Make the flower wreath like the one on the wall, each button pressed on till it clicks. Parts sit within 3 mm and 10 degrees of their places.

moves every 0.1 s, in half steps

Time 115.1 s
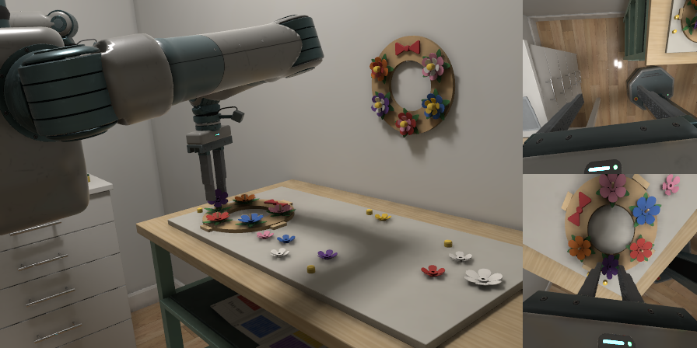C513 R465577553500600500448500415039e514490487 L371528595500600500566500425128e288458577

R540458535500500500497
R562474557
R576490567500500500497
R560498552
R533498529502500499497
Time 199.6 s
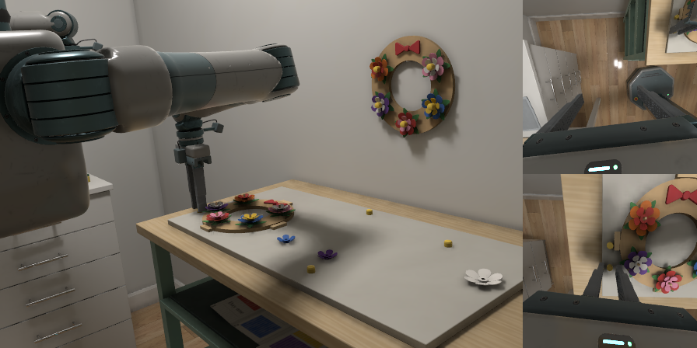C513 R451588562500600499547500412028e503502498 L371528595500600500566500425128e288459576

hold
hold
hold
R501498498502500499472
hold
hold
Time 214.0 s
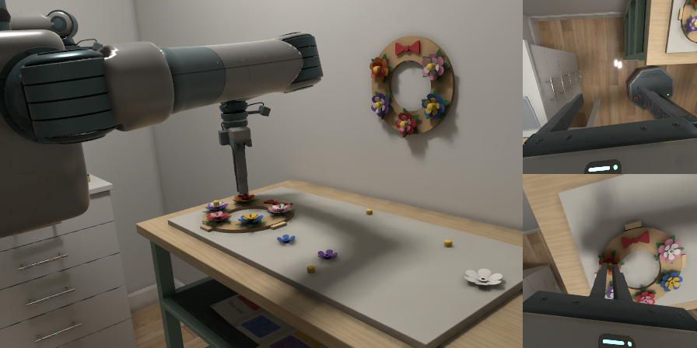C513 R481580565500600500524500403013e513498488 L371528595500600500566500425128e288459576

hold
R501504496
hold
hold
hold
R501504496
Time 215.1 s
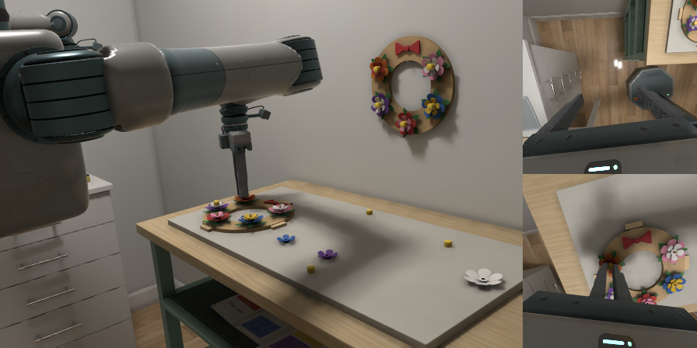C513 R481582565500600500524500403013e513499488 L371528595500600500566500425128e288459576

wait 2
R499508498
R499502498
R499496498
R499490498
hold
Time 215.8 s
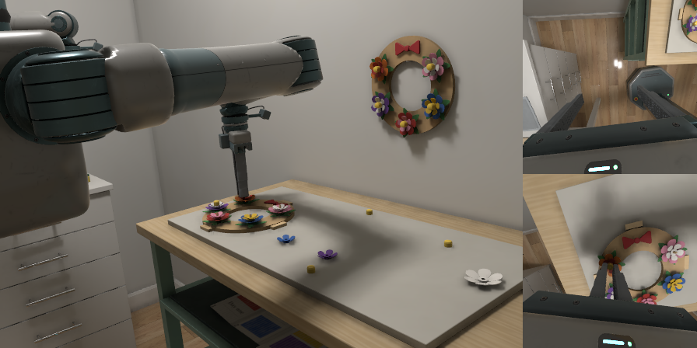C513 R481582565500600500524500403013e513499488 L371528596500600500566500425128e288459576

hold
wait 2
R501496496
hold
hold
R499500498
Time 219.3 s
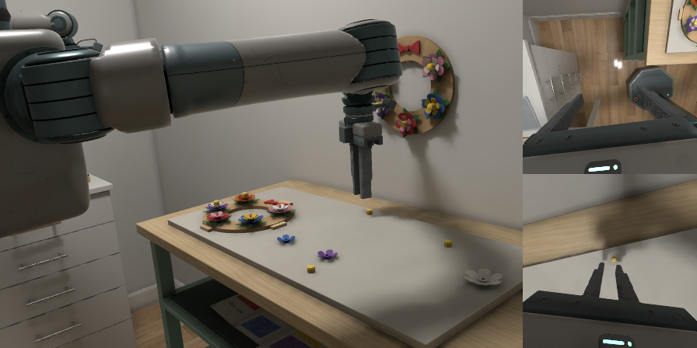C513 R553580528499600500524500403027e538498445 L371528595500600500566500425128e288459576

R518530489
R506516495
hold
hold
hold
R497508497
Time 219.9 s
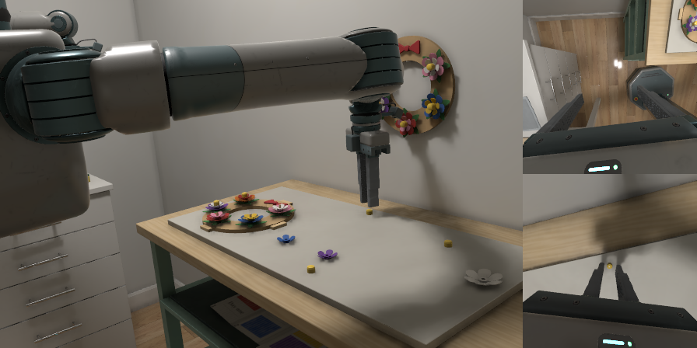C513 R556584527500600500524500403027e538500445 L371528595500600500566500425128e288459576

R497518497
R497526495
R497526495
R499520498
hold
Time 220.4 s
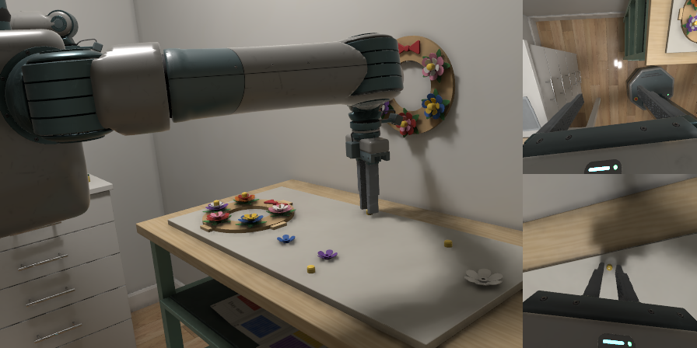C513 R555588527500600500524500403027e538503445 L371528595500600500566500425128e288459576

hold
hold
R499498496500500500473
hold
hold
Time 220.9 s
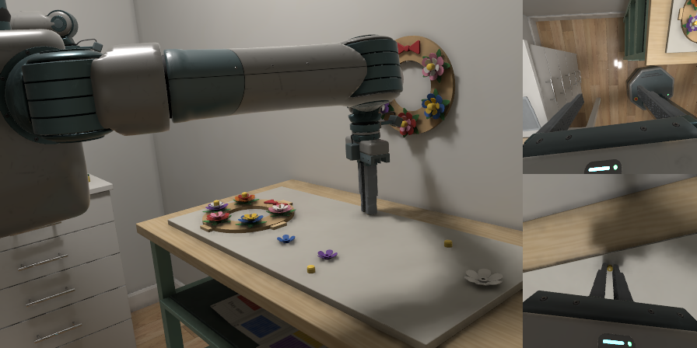C513 R555589527500600500524500403014e538503445 L371528595500600500566500425128e288459576

hold
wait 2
R499482498
R496462499
R483434501
R461418505
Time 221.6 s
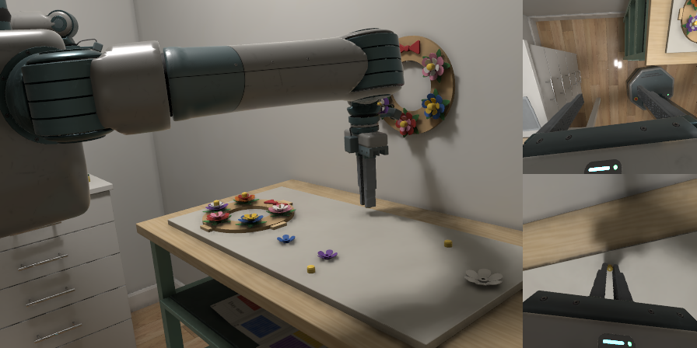C513 R554583527500600500524500403014e538501444 L371528595500600500566500425128e288459576

R424426508
R391446515
R368472516
R356488519
R352496520e488486534
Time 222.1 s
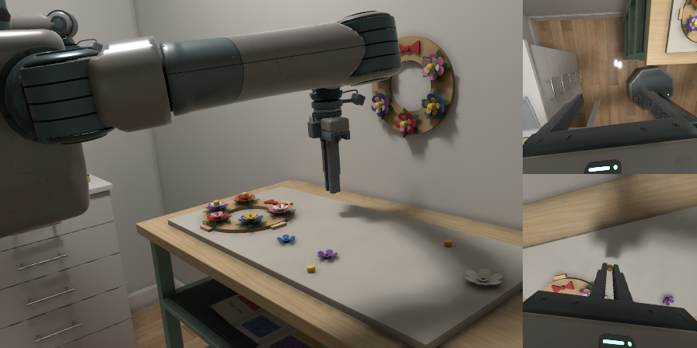C513 R532575530501600500524500403014e538494445 L371528595500600500566500425128e288459576

R352500520
R357502517
R368506516
R396516512
R429522508
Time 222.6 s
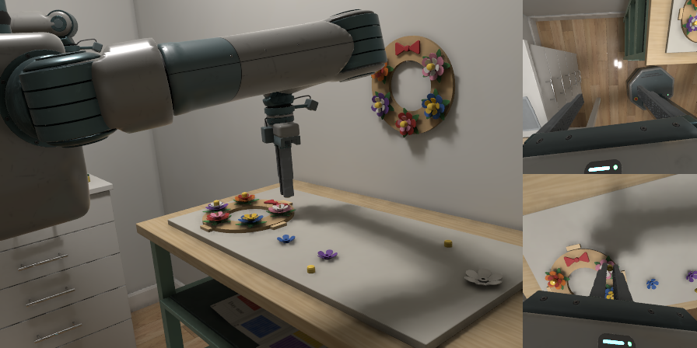C513 R507576534501600500524500403014e534493454 L371528595500600500566500425128e288459576

R461520503
hold
R494504498
hold
hold
hold
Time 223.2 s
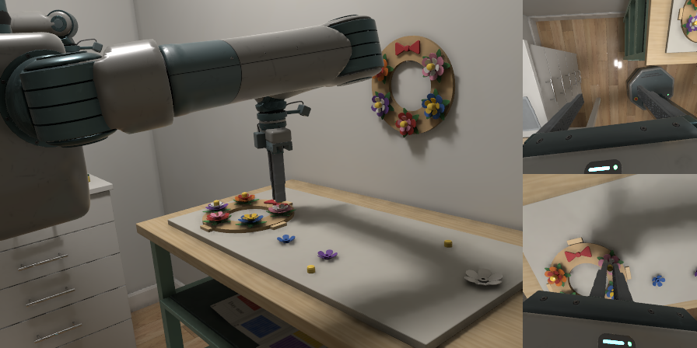C513 R503578534500600500524500403014e534495456 L371528595500600500566500425128e288459576

R499502498
R499504498
R499508498
R499510498
R501512498
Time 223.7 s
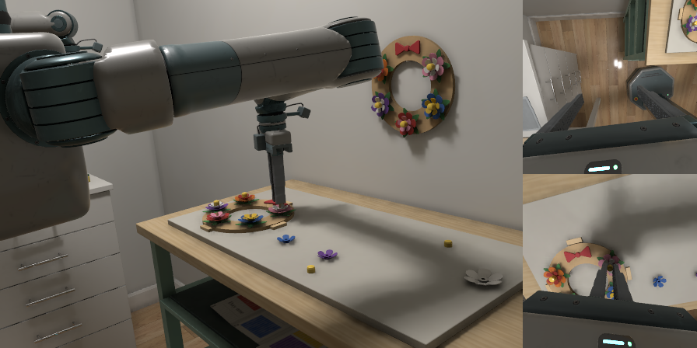C513 R503580534500600500524500403014e534495457 L371528595500600500566500425128e288459576

R501510498
R501508496
hold
hold
hold
R499504498
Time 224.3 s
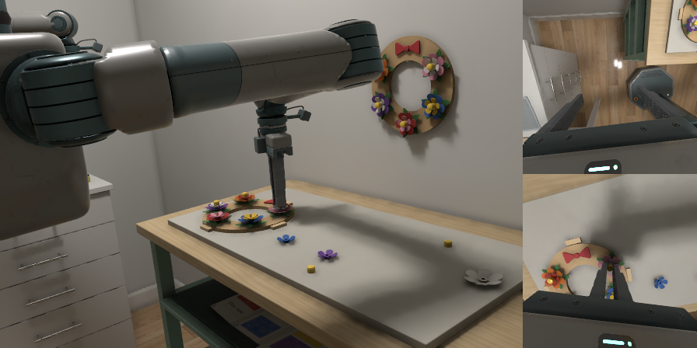C513 R503581534500600500524500403014e534496457 L371528595500600500566500425128e288459576

R499510498
R499514498
R499514498
R499514498
hold
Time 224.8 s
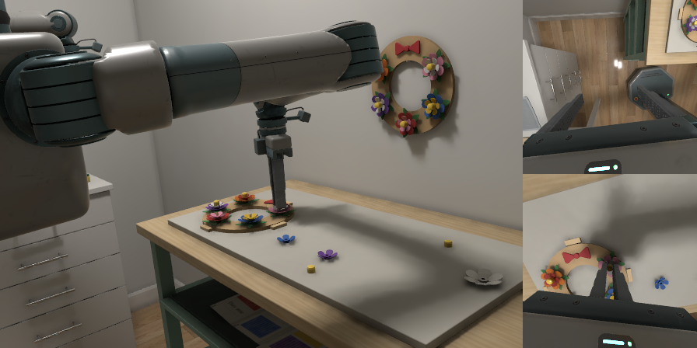C513 R503582534500600500524500403014e534497457 L371528595500600500566500425128e288459576

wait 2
R499508496
R499502496
R499496496
R499492498
R499490498
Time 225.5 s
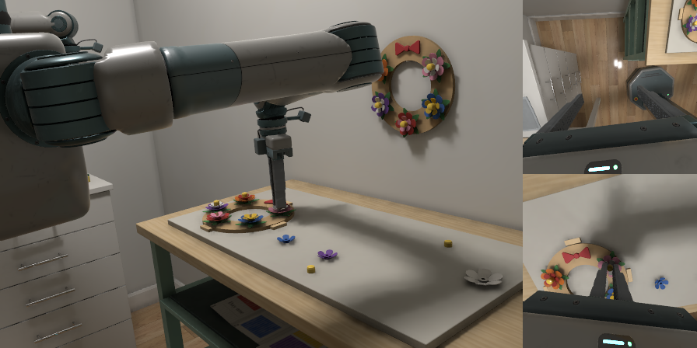C513 R503582534500600500524500403014e534497457 L371528596500600500566500425128e288459576

hold
hold
hold
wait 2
R501500496
R501504496
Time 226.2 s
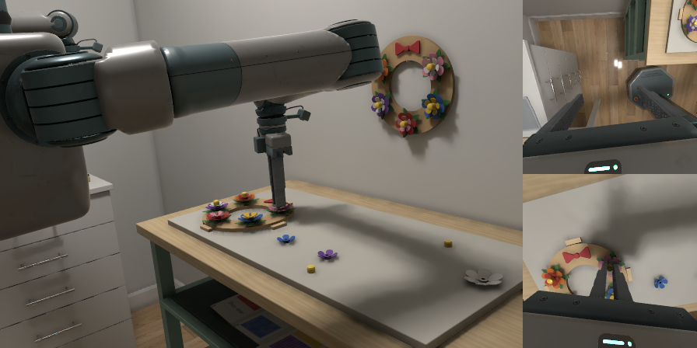C513 R503581534500600500524500403014e534496457 L371528595500600500566500425128e288459576

hold
R501502498500500500513
hold
R499498498
hold
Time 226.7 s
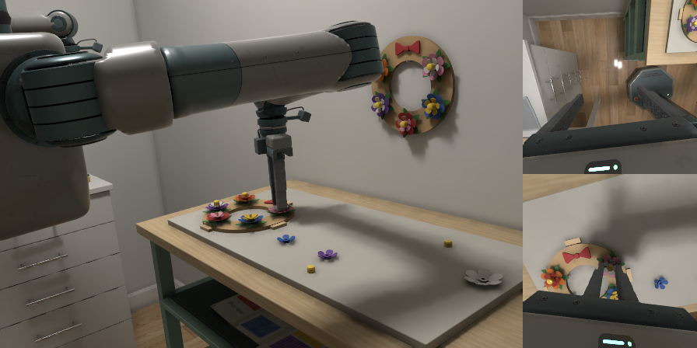C513 R503582534500600500524500403027e534497457 L371528595500600500566500425128e288459576

hold
hold
R501484496
R507470490
R532462470
R560466447e524478434
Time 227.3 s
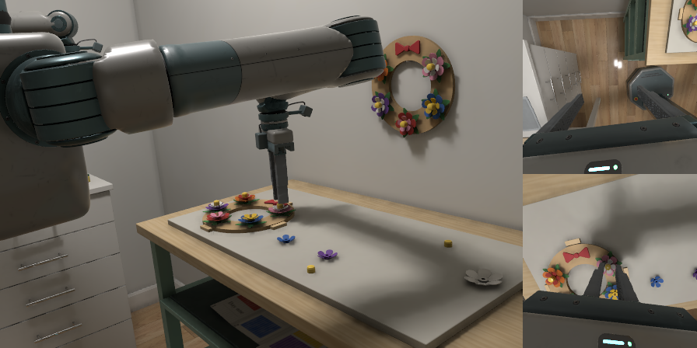C513 R505578532500600500524500403027e534495455 L371528596500600500566500425128e288459576

R586476424e529480411
R602486412
R608496405
R611498404500500500500
R611498402
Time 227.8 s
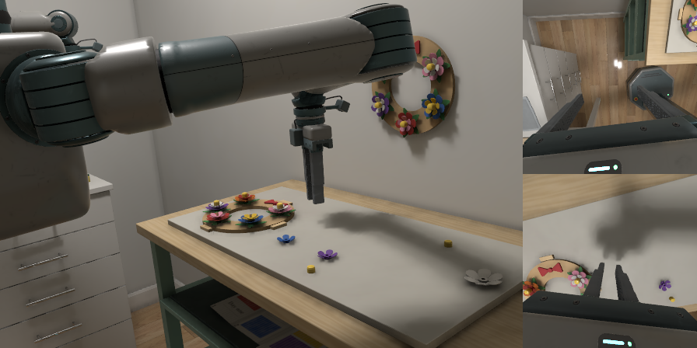C513 R525576516500600500524500403027e540493436 L371528595500600500566500425128e288459576

R611498402
R611498402e510500399
R611498402
R611500402
R611500402
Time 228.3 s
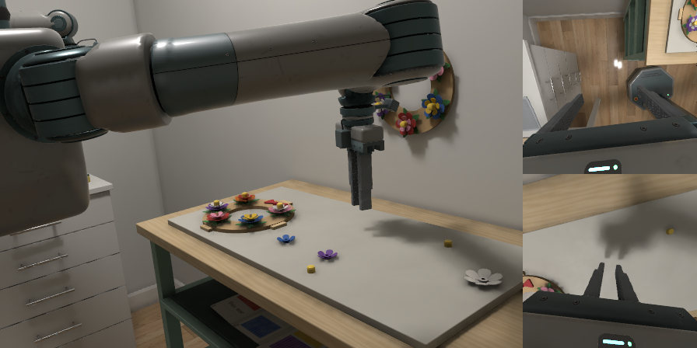C513 R547576497500600500524500403027e542494415 L371528595500600500566500424128e288459577

R611500402
R613498403
R611500402e494502438
R609502404
R600514411
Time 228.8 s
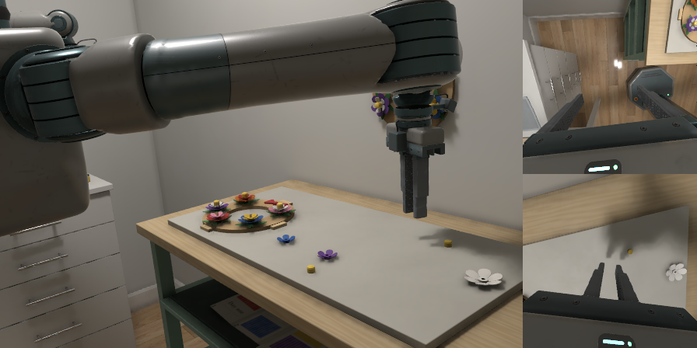C513 R570576479499600500524500403027e541495401 L371528595500600500566500425128e288459577

R587528422
R563542444
R537544467
R517532484
hold
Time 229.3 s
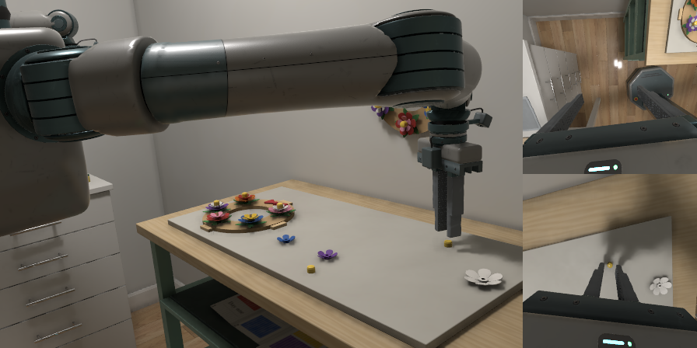C513 R580584470499600500524500403027e541499396 L371528595500600500566500425128e288459577

hold
R499500498
hold
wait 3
R498498501
hold
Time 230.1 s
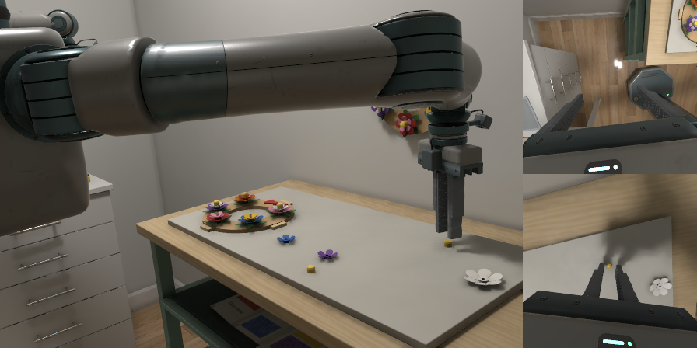C513 R580584470500600500524500403027e541499396 L371528595500600500566500425128e288459577

hold
R498508499
R498518499
R498526499
R498526499
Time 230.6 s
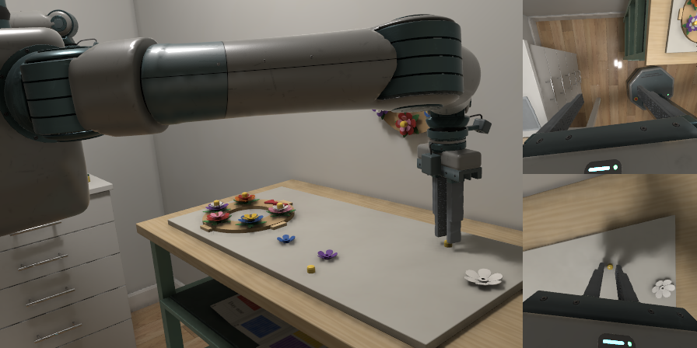C513 R580587471500600500524500403027e541500397 L371528595500600500566500425128e288459577

R499518498
hold
hold
R498500499
R498500499500500500473
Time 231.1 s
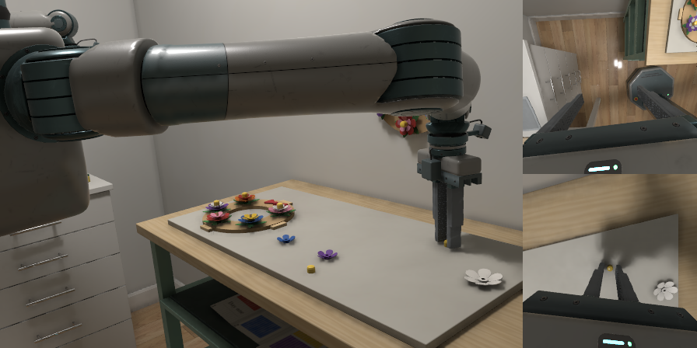C513 R580589470500600500524500403027e541501397 L371528595500600500566500425128e288459577

hold
hold
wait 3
R501482498
R498464499
R486436506
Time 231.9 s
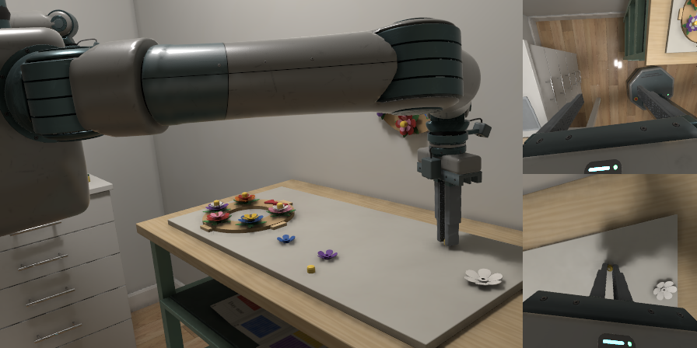C513 R580587471500600500524500403013e541501397 L371528595500600500566500425128e288459577

R466418517e499462498
R435424535e500462506
R406446549e502470515
R385472561e503484524
R376488565e505490533
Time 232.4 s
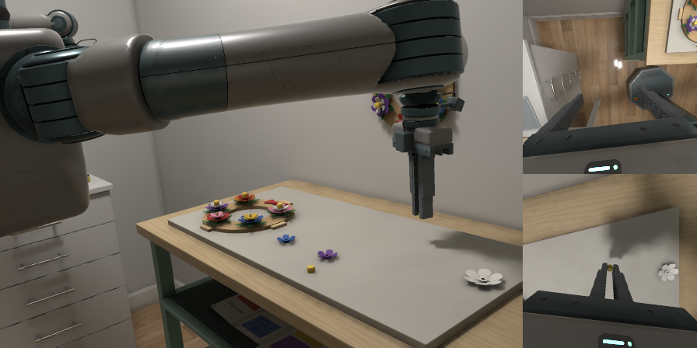C513 R567575477501600500524500403013e541494397 L371528595500600500566500425128e288459577

R373496568e506492544
R371498567
R371498567
R368498569
R370498569
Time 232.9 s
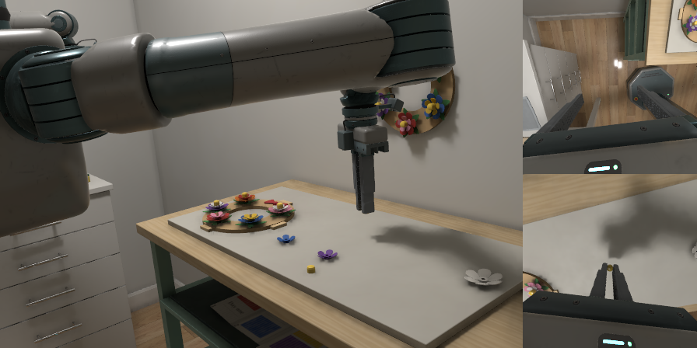C513 R543575491501600500524499403013e542493407 L371528595500600500566500425128e288459577

R370498569e502492582
R371498567
R371498567
R371498567
R371498567
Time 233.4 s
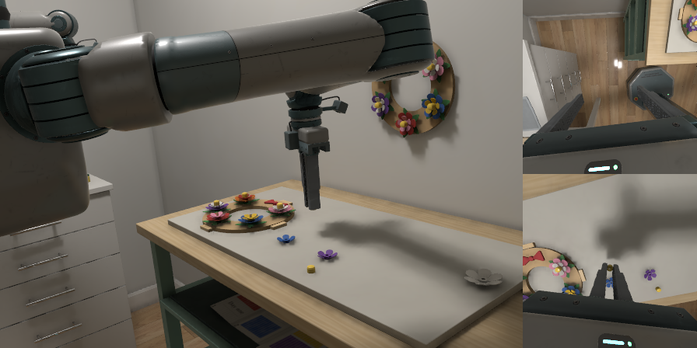C513 R517575505500600500524499403013e542492425 L371528595500600500566500425128e288459577

R371498567e483500612
R373500568e474494620
R376504565e471498617
R386508557
R411516544
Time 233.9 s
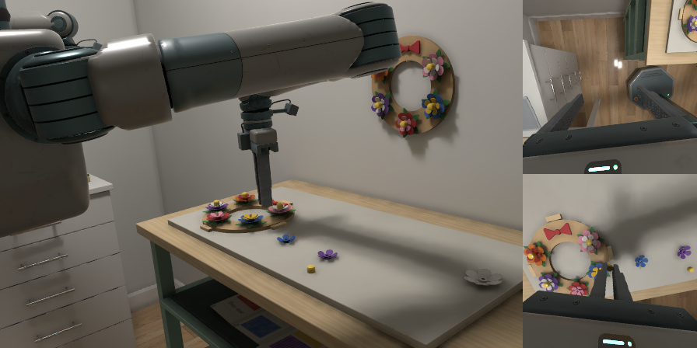C513 R493575518500600499524499403013e537491448 L371528595500600500566500425128e288459577

R441522530
R468520515
hold
hold
hold
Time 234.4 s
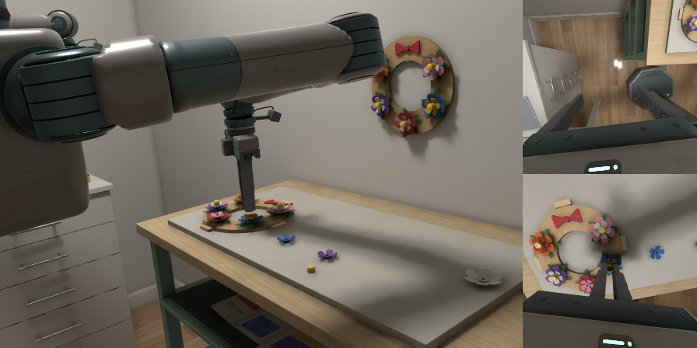C513 R485579522500600500524500403013e534494455 L371528595500600500566500425128e288459577

hold
R499502496
R501504496
R502508494
R501510496
R501512496
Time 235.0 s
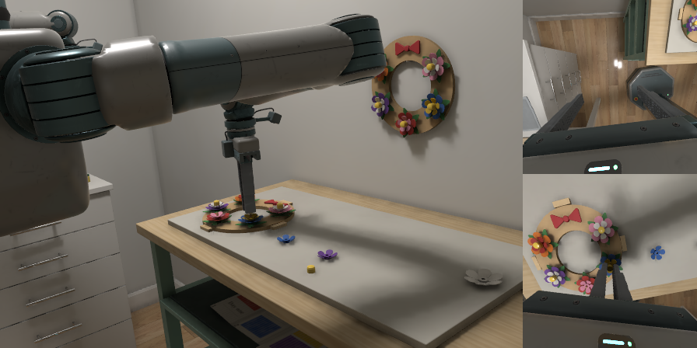C513 R485580522500600500524500403013e534495455 L371528595500600500566500425128e288459577

R499512498
hold
hold
hold
hold
R499504498
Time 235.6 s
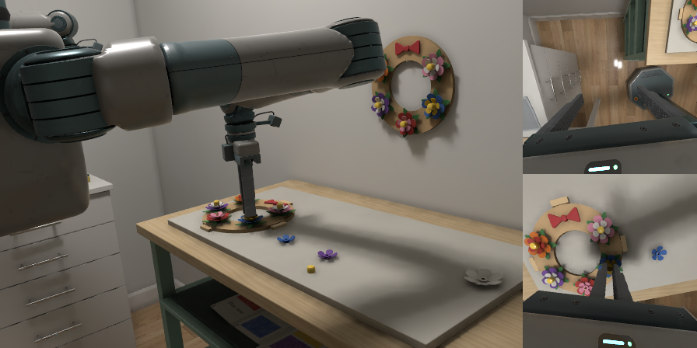C513 R485581522500600500524500403013e534496455 L371528595500600500566500425128e288459577

R499510498
R501514498
R501516498
hold
hold
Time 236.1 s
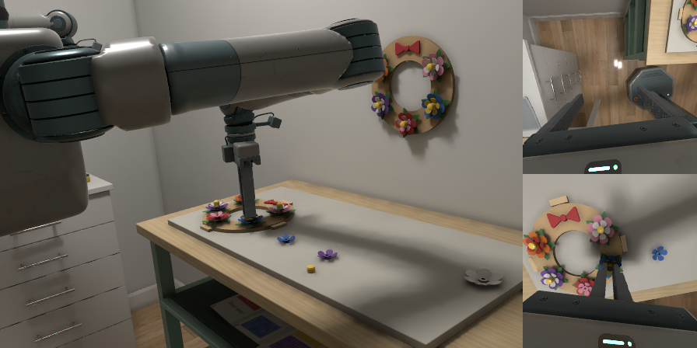C513 R485582522500600500524500403013e534496455 L371528595500600500566500425128e288459577

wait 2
R501510498
R501504498
R501498498
R501492498
R501490498
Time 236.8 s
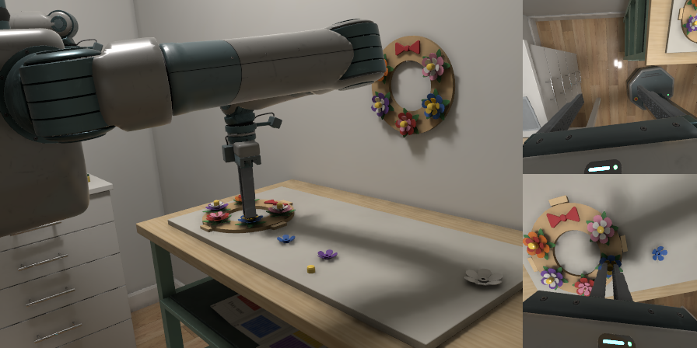C513 R485582522500600499524499403013e534496455 L371528596500600500566500425128e288459577

hold
hold
hold
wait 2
R499502498
R499504498
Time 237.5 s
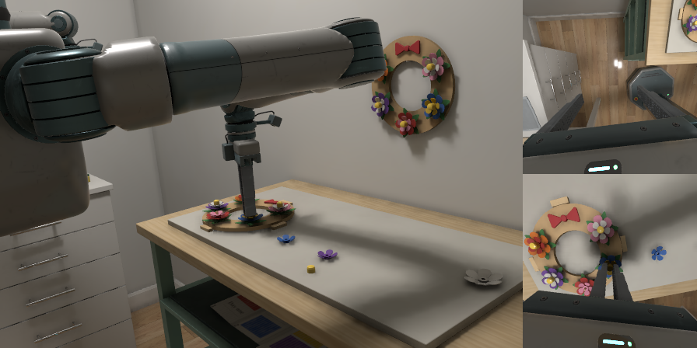C513 R485581522500600499524499403013e534496455 L371528595500600500566500425128e288459577

hold
R501502498502500501514
hold
R501498498
hold
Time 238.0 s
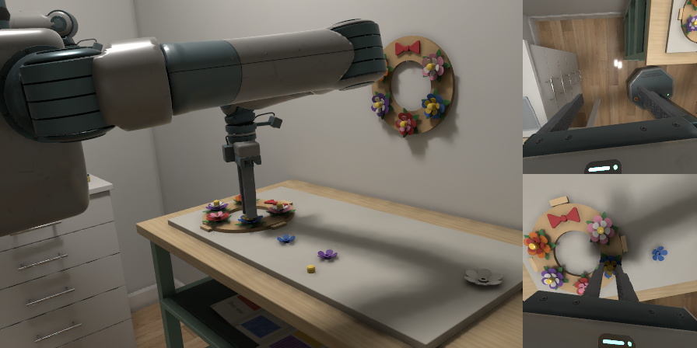C513 R485582522500600500524500403027e535496455 L371528595500600500566500425128e288459577

hold
hold
R500482494
R505468485
R518462453
R531466418e524472420
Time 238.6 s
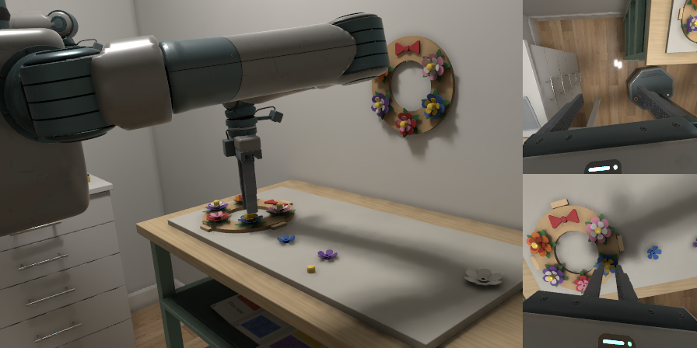C513 R486578519500600500524500403027e535494453 L371528596500600500566500425128e288459577

R546478382
R554488364
R556496356
R557498354
R557498354498500499500e511500332
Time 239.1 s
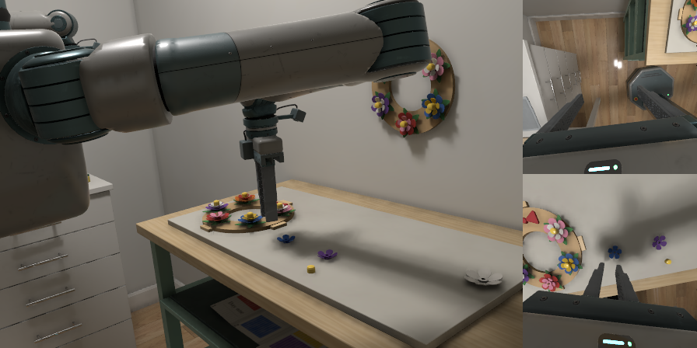C513 R497576493500600501524501403027e542492425 L371528595500600500566500425128e288459576

R559498355e500500329
R559500355e488502325
R557504354e476508323
R552514363e468514338
R547528380
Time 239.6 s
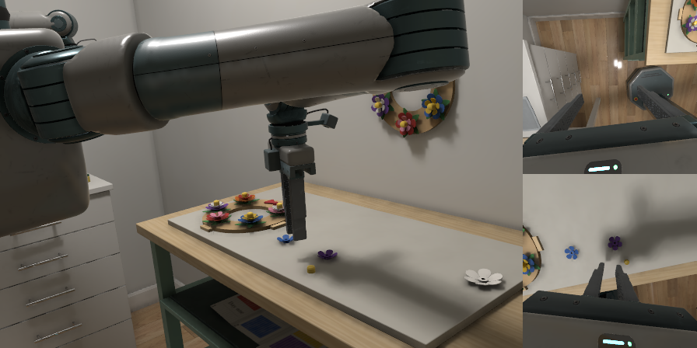C513 R509577465500600501524501403027e540493390 L371528595500600500566500425128e288459577

R533540414
R521546446
R508536473
hold
hold
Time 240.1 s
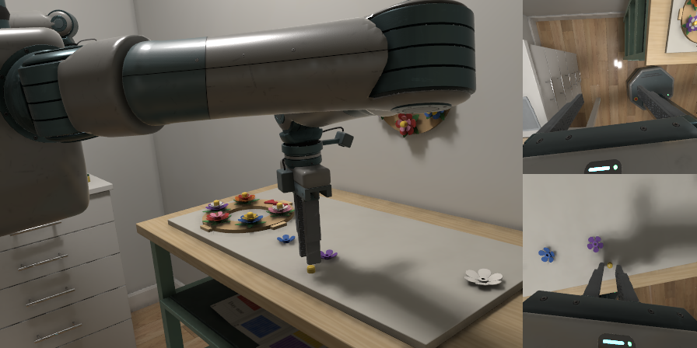C513 R512584457500600500524500403027e536498377 L371528595500600500566500425128e288459577

hold
hold
hold
R500508500
R500518500
R500526500
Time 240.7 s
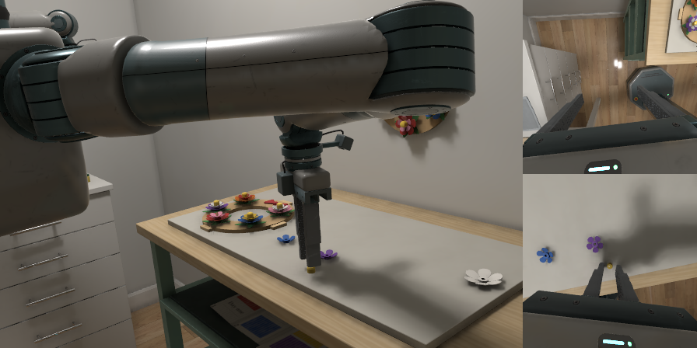C513 R512586457500600500524500403027e536498377 L371528595500600500566500425128e288459577

R501526498
R499520498
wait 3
R499498498500500500473
hold
hold
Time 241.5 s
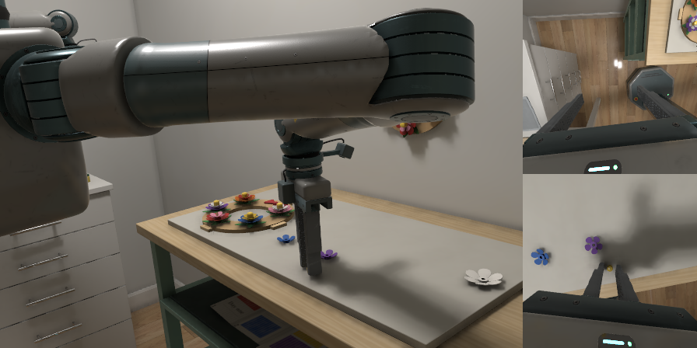C513 R512589457500600500524500403027e536500378 L371528595500600500566500425128e288459577

hold
hold
hold
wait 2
R500482500
R498464501
